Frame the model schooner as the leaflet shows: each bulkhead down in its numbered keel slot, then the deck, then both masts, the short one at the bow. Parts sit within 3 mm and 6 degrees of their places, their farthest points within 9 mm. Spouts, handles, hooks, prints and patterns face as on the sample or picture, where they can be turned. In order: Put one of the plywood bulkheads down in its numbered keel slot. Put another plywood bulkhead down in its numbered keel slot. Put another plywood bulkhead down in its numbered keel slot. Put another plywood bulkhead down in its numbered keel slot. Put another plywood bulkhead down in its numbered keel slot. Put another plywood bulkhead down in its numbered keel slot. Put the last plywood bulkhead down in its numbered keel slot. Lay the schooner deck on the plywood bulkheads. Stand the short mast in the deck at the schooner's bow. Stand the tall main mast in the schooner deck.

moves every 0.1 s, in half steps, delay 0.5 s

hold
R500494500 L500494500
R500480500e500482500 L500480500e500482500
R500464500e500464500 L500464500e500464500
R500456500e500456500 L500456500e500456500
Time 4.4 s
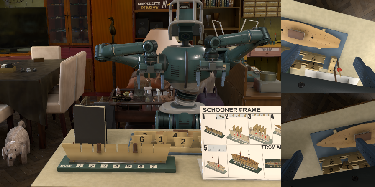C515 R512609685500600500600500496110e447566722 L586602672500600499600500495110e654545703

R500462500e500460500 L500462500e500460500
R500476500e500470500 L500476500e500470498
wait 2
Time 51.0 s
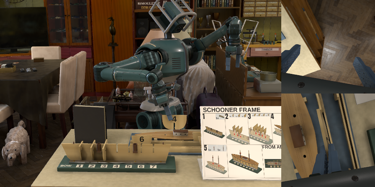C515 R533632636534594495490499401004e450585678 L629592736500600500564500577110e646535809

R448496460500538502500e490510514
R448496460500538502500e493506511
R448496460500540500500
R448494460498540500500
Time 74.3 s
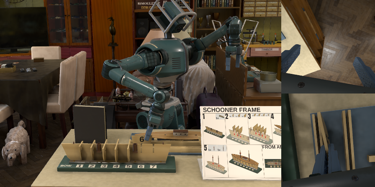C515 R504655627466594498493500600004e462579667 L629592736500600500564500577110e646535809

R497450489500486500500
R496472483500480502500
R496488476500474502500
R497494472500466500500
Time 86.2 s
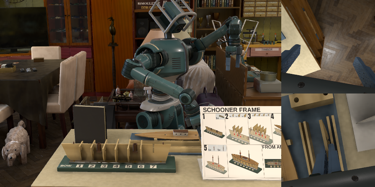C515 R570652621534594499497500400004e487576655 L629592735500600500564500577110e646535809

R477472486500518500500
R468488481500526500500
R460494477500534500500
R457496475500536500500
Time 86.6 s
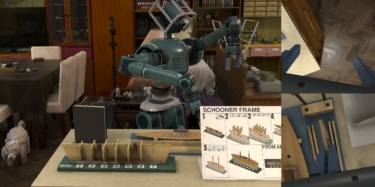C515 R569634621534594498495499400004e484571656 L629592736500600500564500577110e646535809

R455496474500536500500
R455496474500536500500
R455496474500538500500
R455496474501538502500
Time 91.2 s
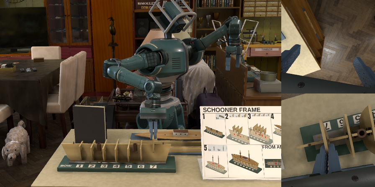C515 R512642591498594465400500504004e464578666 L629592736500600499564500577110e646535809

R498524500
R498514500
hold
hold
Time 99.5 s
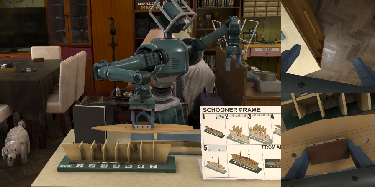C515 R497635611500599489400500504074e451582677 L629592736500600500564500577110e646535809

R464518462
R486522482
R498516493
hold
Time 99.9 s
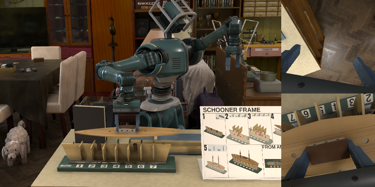C515 R481633595499599489400500504074e456580672 L629592735500600499564500577110e646535809

hold
hold
R498506500
R498514500498500501500
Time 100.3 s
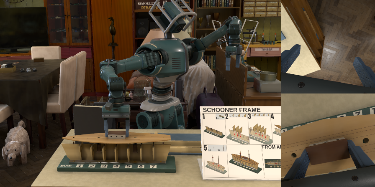C515 R474637589499599488400499504074e460579669 L629592735500600500564500577110e646535809

R498516501
R498514501
R500512500
R502512499
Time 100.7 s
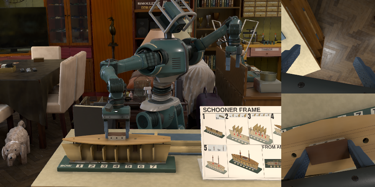C515 R474638588499599488400499504074e460579669 L629592736500600500564500577110e646535809

R500512500
R500510500
R500508500
hold
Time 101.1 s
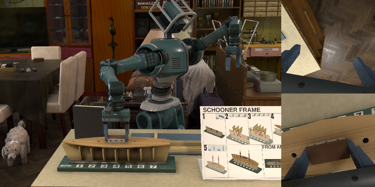C515 R473641589498599487400499504074e459579669 L629592736500600500564500577110e646535809

hold
R500506500
R500504500500500500522
R500502500
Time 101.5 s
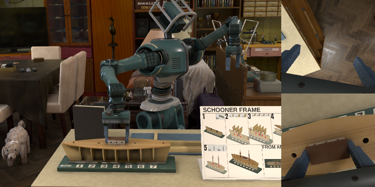C515 R474643588498599487400498504074e460579669 L629592736500600499564500577110e646535809

hold
hold
hold
hold
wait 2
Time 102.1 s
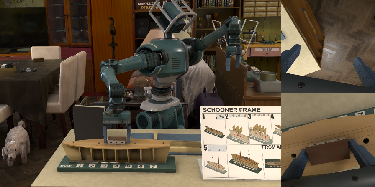C515 R474643588498599487400498504094e460579669 L629592735500600500564500577110e646535809

R500480500
R502458500500500500460
R507448504500500500460
R517448506500500500460
R538464514498500500460
R563480520498500501460
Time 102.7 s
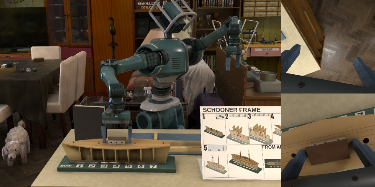C515 R474641588498599487400499504096e459579669 L629592735500600500564500577110e646535809

R584490528496500501460
R597494533494500500466
R604494537
R605494535496500499500
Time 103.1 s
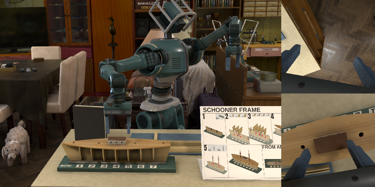C515 R478631590498599486400499504067e458579670 L629592736500600500564500577110e646535809

R603494535494500499500
R605494535494500500500
R607492536494500500500
R605494535494500499500
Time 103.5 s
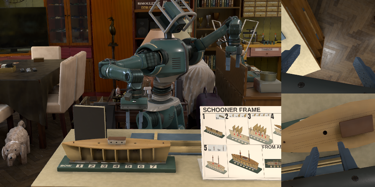C515 R498629596498598482400498504031e459579670 L629592736500600500564500577110e646535809

R603494535494500499500e548480473 Le500500502
R603494535494500500500
R603490533494500500500
R605494535496500501500
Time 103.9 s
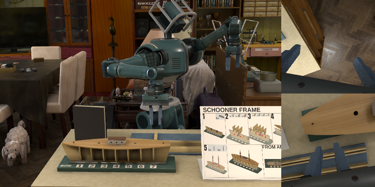C515 R521628604498597478400499504024e465577665 L629592736500600500564500577110e646535809

R603494535496500499500
R605494535494500499500
R605492535494500499500
R605494535494500500500
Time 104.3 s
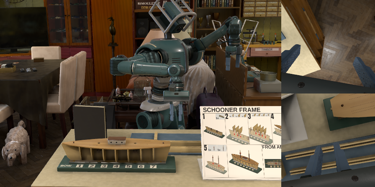C515 R543627611498596473400499504024e477572659 L629592736500600500564500577110e646535809

R605494535494500500500
R605494535494500499500e595482500
R605492535494500499500
R601492534494500499500
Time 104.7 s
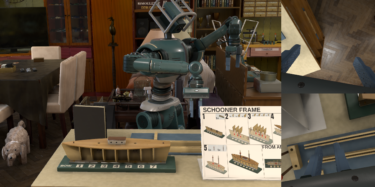C515 R566625618498595469400499504024e494569654 L629592736501600500564500577110e646535809

R597500533494500499500
R584506528494500499500
R557516521
R529520509498500500500
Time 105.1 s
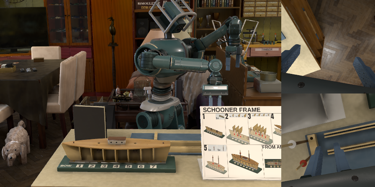C515 R588624625498594465400500505024e515566653 L629592735501600500564500577110e646534809

R510516502
hold
hold
hold
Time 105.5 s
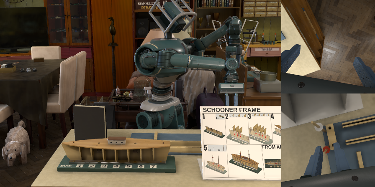C515 R606625631498592462400500505024e532566656 L629592736500600500564500577110e646534809

R500516500
R500534498
R499548498
R500550500
R500544500
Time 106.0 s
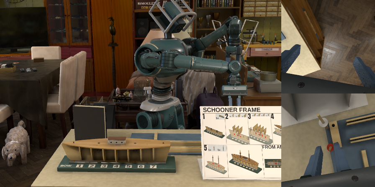C515 R607627632498592461400500505024e533567657 L629592736500600500564500577110e646534809

R500534500
R500518500
R500506500
hold
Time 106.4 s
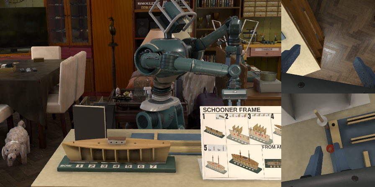C515 R607635632498592462400500505024e534571656 L629592735500600500564500577110e646534809

R500500500500500500476
hold
hold
hold
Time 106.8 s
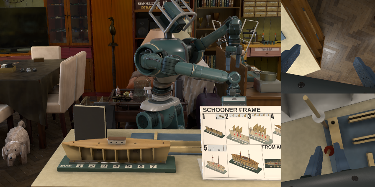C515 R607641632498592462400500505024e534574656 L629592736500600500564500577110e646534809

hold
hold
hold
hold
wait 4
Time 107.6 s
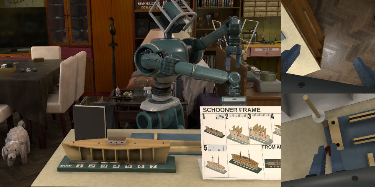C515 R607641632498592462400500505006e534574656 L629592736500600500564500577110e646534809

R500480500
R498458500
R496440499
R488434499e486466498
R469446492e467468494
R446466484
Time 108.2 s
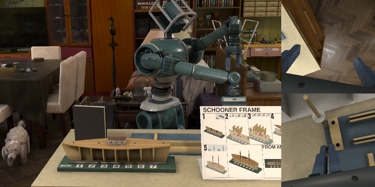C515 R607639632498592462400500504005e534573656 L629592735500600500564500577110e646534809

R422480476
R405486469
R396490469
R396488469
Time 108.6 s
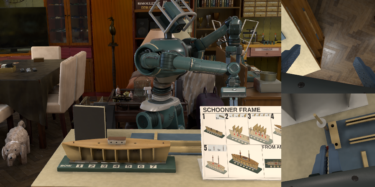C515 R604627631499592461400500505005e530567656 L629592736500600500564500577110e646535809

R396488469500500502500
R396486469
R396484469
R396484469
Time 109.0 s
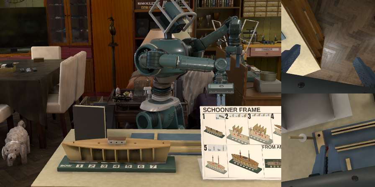C515 R585623625499592461400501505005e511566653 L629592735500600499564500577110e646535809

R396482469
R396482469
R398480470
R398482470
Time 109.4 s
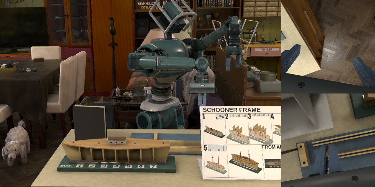C515 R563620619498592461400500504005e489568655 L629592736500600500564500577110e646535809

R398480470
R396482469500500500500
R396482469
R396482469
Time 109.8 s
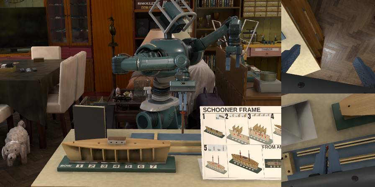C515 R540616613498592461400500505005e471573661 L629592736500600500564500577110e646535809

R398482470e467526531
R396486469e472528528
R396490469502498500500e477524525
R397492467e482518520
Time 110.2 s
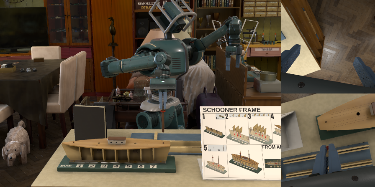C515 R518612606498592461400500504005e458579670 L629592736500600500564500577110e646535809

R396496469
R396500469
R396502469
R397506467498500501500
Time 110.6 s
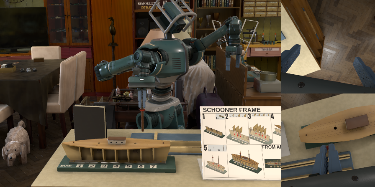C515 R495608600498592462400500504005e452584676 L629592735500600499564500577110e646535809

R407514470
R422522476e500506502
R450526485
R475528492
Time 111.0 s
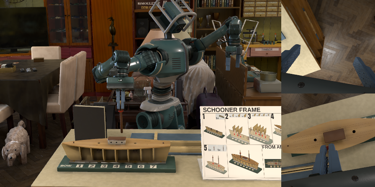C515 R473608593498593462400499504005e449586680 L629592736500600500564500577110e646535809

R492518498
hold
hold
R500500500
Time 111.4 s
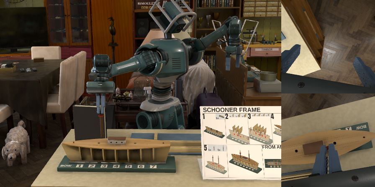C515 R456612589498592462400499504005e449587680 L629592735500600499564500577110e646535809

hold
R499506498
R499514496
R500516498
R500514500
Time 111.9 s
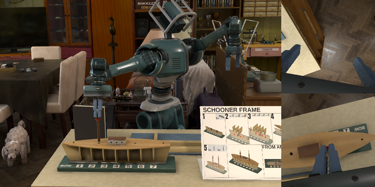C515 R455614588497592461400498504005e448587681 L629592736500600500564500577110e646535809

R500514500
R500516500
R500518500
R500518500
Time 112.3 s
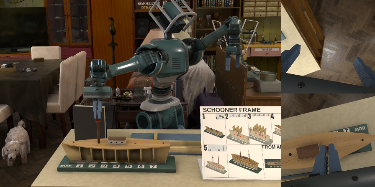C515 R454617588497592462400498504005e448587681 L629592736500600500564500577110e646535809

hold
hold
hold
R500512498
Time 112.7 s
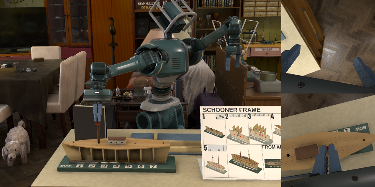C515 R454620588497592462400498504005e448588682 L629592736500600499564500577110e646535809

R500520498
R500524498
R500522500
R500514500
hold
